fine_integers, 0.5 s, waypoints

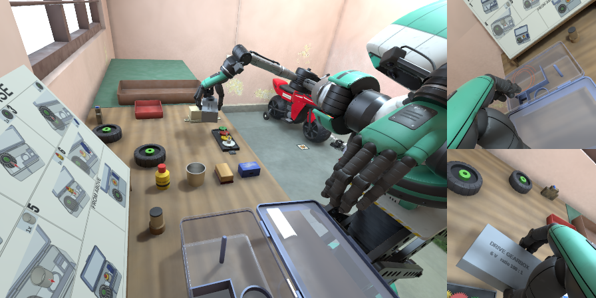R 433 -516 122, 1 1 -100, 94 -34 1, 53, tips 15 11 125, 24 79 125, 7 79 125, -10 42 56, -22 42 51. L 422 115 237, -1 0 -100, -100 0 1, 96, tips 15 12 123, 21 -106 124, 4 -106 125, -13 -107 122, -28 -104 102. Base. Camera 737 279 452, -37 -77 -52, -92 39 8
43285,-51648,12211,25739,17971,192,5294,1540,1125,12465,2381,7920,12536,651,7919,12533,-1048,4231,5591,-2201,4153,5075,42186,11489,23726,22203,-22189,-138,9600,1512,1201,12309,2106,-10571,12421,399,-10626,12528,-1252,-10685,12156,-2809,-10447,10216,0,0,0

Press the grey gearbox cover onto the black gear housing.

39878,-49499,9344,23275,21140,154,3844,1738,4423,11755,2264,6195,12250,628,6198,12119,-1070,4254,5564,-2160,4151,5069,42216,11496,23730,22204,-22187,-130,9600,1512,1200,12309,2106,-10571,12421,399,-10626,12528,-1252,-10685,12156,-2810,-10447,10216,3,0,0
